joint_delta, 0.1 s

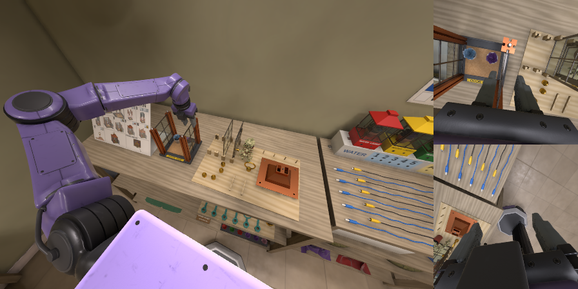R joints 167 17 -22 85 16 -91 48, 461 -480 400, 0 0 -100, -71 -71 0, 94. L joints 136 65 40 101 75 83 13, 535 383 226, 21 3 -98, 14 -99 0, 34. Torso joints 842. Base. Head 26 50. Camera 119 34 694, 58 28 -77, 44 -90 0

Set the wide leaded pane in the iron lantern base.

R498502500497500499499500 L479420542461544511512500
